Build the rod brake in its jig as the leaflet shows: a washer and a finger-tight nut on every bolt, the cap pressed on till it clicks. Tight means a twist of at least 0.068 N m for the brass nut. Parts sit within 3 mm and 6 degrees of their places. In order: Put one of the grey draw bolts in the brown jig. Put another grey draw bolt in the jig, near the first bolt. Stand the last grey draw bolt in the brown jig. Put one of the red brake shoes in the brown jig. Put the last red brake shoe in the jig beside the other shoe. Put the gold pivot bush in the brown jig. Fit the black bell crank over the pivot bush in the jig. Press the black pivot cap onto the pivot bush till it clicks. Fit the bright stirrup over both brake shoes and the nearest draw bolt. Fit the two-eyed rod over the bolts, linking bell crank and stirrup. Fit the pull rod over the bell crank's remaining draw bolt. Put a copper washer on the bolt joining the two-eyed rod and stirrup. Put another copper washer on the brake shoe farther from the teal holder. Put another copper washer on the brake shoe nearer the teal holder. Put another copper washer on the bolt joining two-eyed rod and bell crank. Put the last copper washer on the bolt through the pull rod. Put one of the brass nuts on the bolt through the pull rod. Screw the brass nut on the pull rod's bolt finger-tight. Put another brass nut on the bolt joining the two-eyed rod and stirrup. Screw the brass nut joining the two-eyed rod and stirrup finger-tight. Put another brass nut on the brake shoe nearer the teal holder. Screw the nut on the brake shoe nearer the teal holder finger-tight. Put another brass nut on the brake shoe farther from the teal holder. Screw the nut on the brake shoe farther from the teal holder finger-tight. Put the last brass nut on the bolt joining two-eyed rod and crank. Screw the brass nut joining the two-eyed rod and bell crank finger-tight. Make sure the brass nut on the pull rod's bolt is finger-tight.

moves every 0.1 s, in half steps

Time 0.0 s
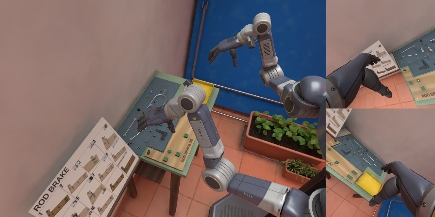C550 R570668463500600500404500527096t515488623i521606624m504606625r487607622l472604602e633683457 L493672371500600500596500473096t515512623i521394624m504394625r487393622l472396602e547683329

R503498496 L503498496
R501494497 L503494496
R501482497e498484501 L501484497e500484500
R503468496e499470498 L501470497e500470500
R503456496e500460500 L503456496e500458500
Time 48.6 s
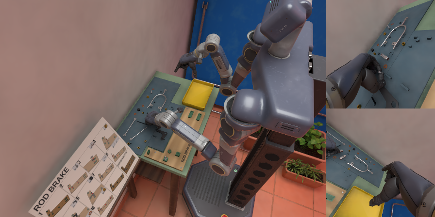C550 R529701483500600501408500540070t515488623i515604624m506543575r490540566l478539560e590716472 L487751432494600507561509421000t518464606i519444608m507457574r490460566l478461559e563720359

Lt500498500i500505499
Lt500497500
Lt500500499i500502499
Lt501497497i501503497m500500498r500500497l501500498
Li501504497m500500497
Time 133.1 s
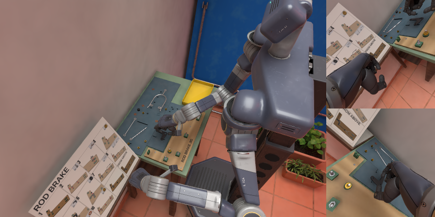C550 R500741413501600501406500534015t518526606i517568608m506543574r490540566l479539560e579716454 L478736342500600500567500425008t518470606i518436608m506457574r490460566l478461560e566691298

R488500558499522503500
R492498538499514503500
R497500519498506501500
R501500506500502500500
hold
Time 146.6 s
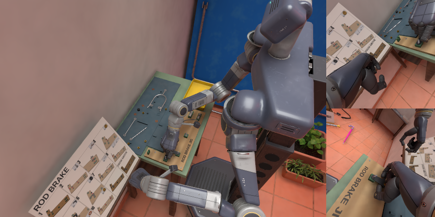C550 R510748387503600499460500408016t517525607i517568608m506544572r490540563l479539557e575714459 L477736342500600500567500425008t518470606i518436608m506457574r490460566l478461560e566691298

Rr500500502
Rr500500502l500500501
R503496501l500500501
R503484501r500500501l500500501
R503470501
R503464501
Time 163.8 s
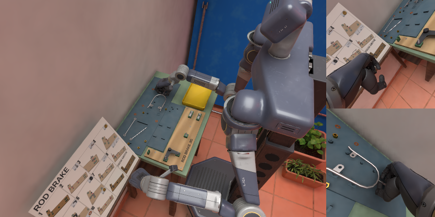C550 R497753492501600501408501540003t518534607i518561608m506543574r490540566l478539560e594719460 L478736342500600500567500425008t518470606i518436608m506457574r490460566l478461560e566691298

Ri501495500
Ri501495500
Rt500501500i500495500
Rt500502500i500495500
Rt500499499i500499499
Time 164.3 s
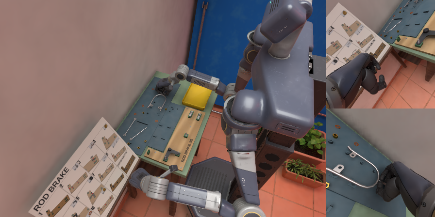C550 R497753492501600501408501540000t518536607i519555608m506543574r490540566l478539560e594719460 L477736342500600500567500425008t518470606i518436608m506457574r490460566l478461560e566691298

Rt501503497i501497497m500500499r500500498l501501498
Rt501506495i502494496m500500497r500500497
Rt501507496l501501497
Rt501507497i501493497m500500497r500500497l501500497
Rm500500497r500500497
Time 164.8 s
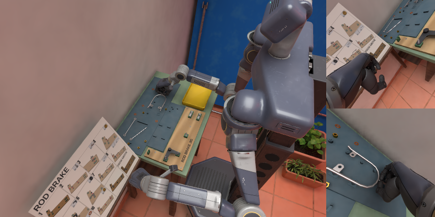C550 R498753492501600501408501540000t518537605i520554607m506543571r490540563l479540556e594719460 L478736342500600500567500425008t518470606i518436608m506457574r490460566l478461560e566691298

Rt500507497i500493496m500500497r500500497l500500498
Rm500500497r500500497l500500498
Rm500500497l500500498
Rm500500497r500501497l500501498
R503492501
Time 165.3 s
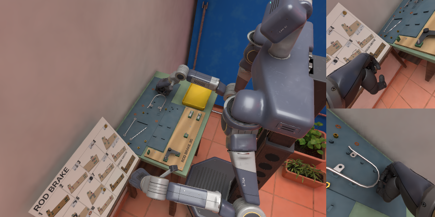C550 R498753492501600501408501540000t517537605i519554607m506543566r490540559l479540553e594719460 L478736342500600500567500425008t518470606i518436608m506457574r490460566l478461560e566691298

R502480504m500500497r500501498l500501498
R498472505
R495472509500496500500m500501498r500501498l500501498
R488482518500492500500
R483492527500490500500
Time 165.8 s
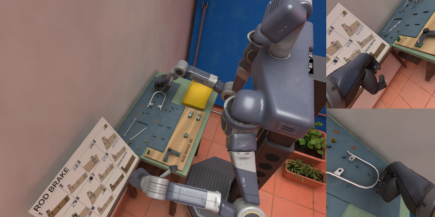C550 R495748495502600501407501537000t517537605i519554607m506544563r490542556l478542551e591718462 L478736342500600500567500425008t518470606i518436608m506457574r490460566l478461560e566691298

R488508523500492500500i501492495m500501500r499502499
R492516512
R498516505
R501512502t501505498i501494496
R502508499t500502500i500498499r500499500
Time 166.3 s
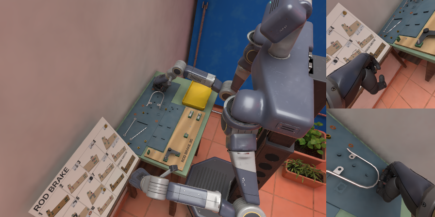C550 R493751498501600501406501534000t517538605i519555608m506545563r490543555l478542551e589718464 L478736342500600500567500425008t518470606i518436608m506457574r490460566l478461560e566691298

R504504498500498500500t500499500i500501500
Rt500497500i500502500
R504504500t500496500i499503500
Rt500495501i499504500
Rt500492503i499507500m500499505r500498503l500499504
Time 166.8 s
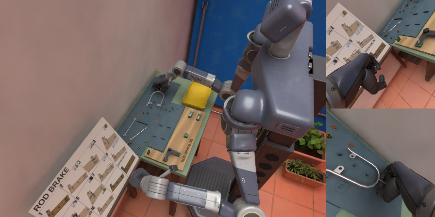C550 R493751497501600501406501533001t517536604i518558608m506545563r490542556l478542551e589718464 L477736342500600500567500425008t518470606i518436608m506457574r490460566l478461560e566691298

Rt500491504i499505500m500498507r500499506l500499503
Rt501494502m500498508r500499505l501498506
Rt501500500m500500506l500500503
Rt500503499m500500504r500501504l500501503
Rl500500502
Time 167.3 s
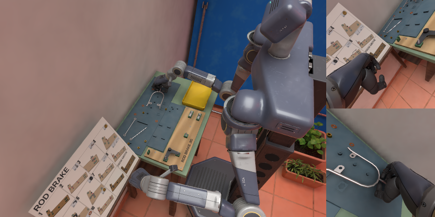C550 R494752497501600501406501533008t518530607i518563608m506543573r490541563l478541557e589718464 L477736342500600500567500425008t518470606i518436608m506457574r490460566l478461560e566691298

Rm500500502
Rr500500502
R503496501r500499501l501500501
R503486501l501500501
R503476501r500499501
R502468499l500499501
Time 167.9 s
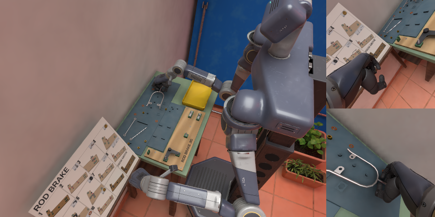C550 R494749497501600501406501533007t517531606i518563608m506543574r490541565l479540559e588718464 L478736342500600500567500425008t518470606i518436608m506457574r490460566l478461560e566691298

R502462499
R501466502
R503474501
R503486501
hold
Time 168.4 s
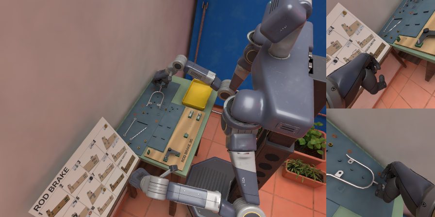C550 R494741497501600501406501533007t517531606i518563608m506543574r490540566l478539560e586717465 L477736342500600500567500425008t518470606i518436608m506457574r490460566l478461560e566691298

hold
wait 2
Rt501497504i500504506m500500504
Rt501486514i500517515m499504520
Rt500472518i502531517m498525542
Rt500464512i505534509m499549544
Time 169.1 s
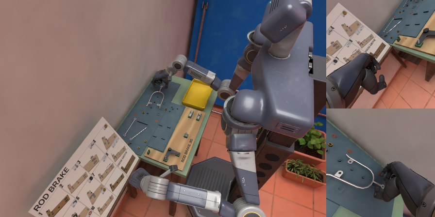C550 R494741497501600501406501533031t518518620i517581623m505547596r490540566l478539560e586717465 L478736342500600500567500425008t518470606i518436608m506457574r490460566l478461560e566691298

Rt498471503i506524501m501558529
Rt498483499m502536510
Rt498493499i502505499m501520501
hold
hold
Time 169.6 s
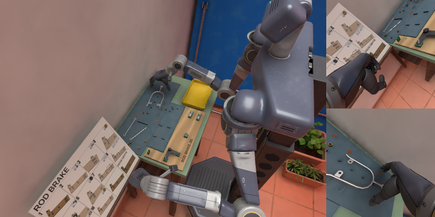C550 R494741497501600501406501533096t515488623i523606624m506605626r490540566l478539560e586717465 L478736342500600500567500425008t518470606i518436608m506457574r490460566l478461560e566691298

R499484494
R497472484
R490472463504500498500
R484480442506500499500
R481494441506502499500
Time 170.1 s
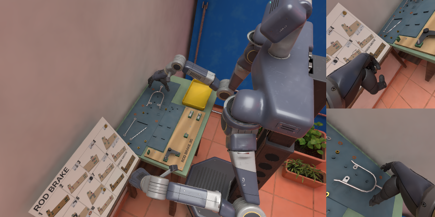C550 R492737492502600503406501533096t515488623i523606624m506606625r490540566l478539560e584717465 L478736342500600500567500425008t518470606i518436608m506457574r490460566l478461560e566691298

R486508447504500498500
R491514465502500499500
R497516482
R500512496
hold
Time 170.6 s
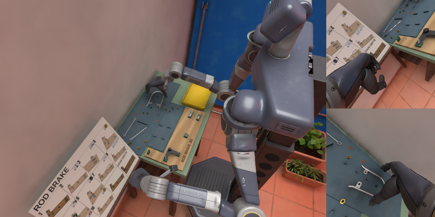C550 R488739481503600506406500534096t515488623i523606624m506606625r490540566l478539560e584717464 L477736342500600500567500425008t518470606i518436608m506457574r490460566l478461560e566691298

hold
R503498501
hold
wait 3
R501514502503496501500
R502528504503492501500
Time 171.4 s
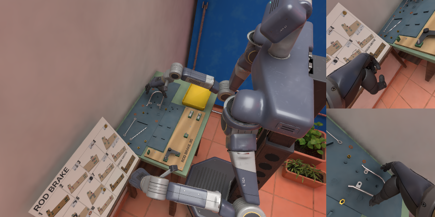C550 R488742481502600507405500532096t515488623i523606624m506606625r490540566l478539560e584717463 L477736342500600500567500425008t518470606i518436608m506457574r490460566l478461560e566691298

R502534504500492500500
R502534504500494500500
R503528501
R503518501
hold
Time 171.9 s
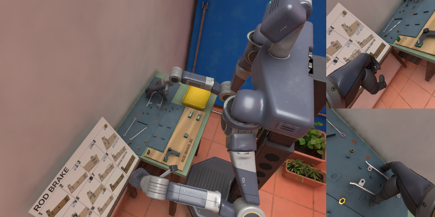C550 R488749482502600507404500529096t515488623i523606624m506606625r490540566l478539560e587717463 L478736342500600500567500425008t518470606i518436608m506457574r490460566l478461560e566691298

hold
R503502501
Rt500504501i500491501m500495500
hold
Rt499505501i500492501m500495500
Rt499507500i500494500m500494500
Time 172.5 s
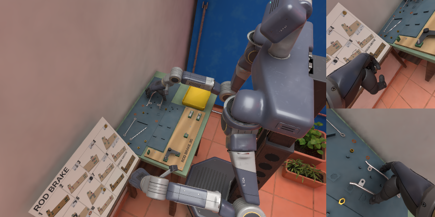C550 R488749482501600507404499529094t515492624i523598625m506604625r490540566l478539560e587718463 L477736342500600500567500425008t518470606i518436608m506457574r490460566l478461560e566691298

Ri500493500m500494500
Rt500505500m500494500
Rt500506500i500493500m500494500
Rt500506500i500498500m500494500
Rt500503501i500498501m500494501
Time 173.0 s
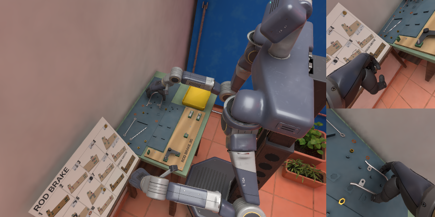C550 R488749482501600507404499529079t515500624i523594624m506594625r490540566l478539560e587718463 L478736342500600500567500425008t518470606i518436608m506457574r490460566l478461560e566691298

R504502500500500500500t500501500m500494500
Rt500506501i500494501m500498501
Rt501511500i500493500m500497500r500500498l501500498
Rr500500497
Rl501500497
